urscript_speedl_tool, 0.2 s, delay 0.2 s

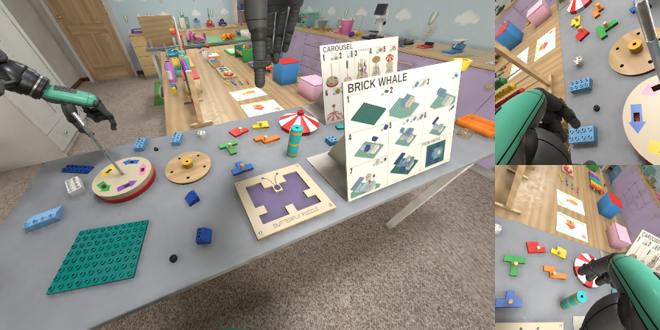R 21 86 326, 0 100 0, 8 0 100, 96, tips 15 -12 123, 21 106 124, 4 106 125, -13 107 122, -28 104 102. L -454 274 445, 0 100 0, -84 0 -55, 28, tips 15 -17 124, 15 -77 125, 6 -44 75, -10 -40 66, -21 -39 59. Base. Head 5 28. Camera 402, -2 70 71, 100 3 0

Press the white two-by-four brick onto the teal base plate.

speedl(in_tool([-0.002, 0.000, 0.000, 0.00, 0.00, 0.00]), a=5) # right
rq_move(0) # right
set_thumb([0.000, 0.000, 0.000]) # right
set_index([0.000, 0.000, 0.000]) # right
set_middle([0.000, 0.000, 0.000]) # right
set_ring([0.000, 0.000, 0.000]) # right
set_little([0.000, 0.000, 0.000]) # right
speedl(in_tool([0.000, 0.000, 0.000, 0.00, 0.00, 0.00]), a=5) # left
rq_move(181) # left
set_thumb([0.000, 0.000, 0.000]) # left
set_index([0.000, 0.000, 0.000]) # left
set_middle([0.000, 0.000, 0.000]) # left
set_ring([0.000, 0.000, 0.000]) # left
set_little([0.000, 0.000, 0.000]) # left
set_base([0.019, -0.121, 0.10])
set_head([0.00, 0.00])
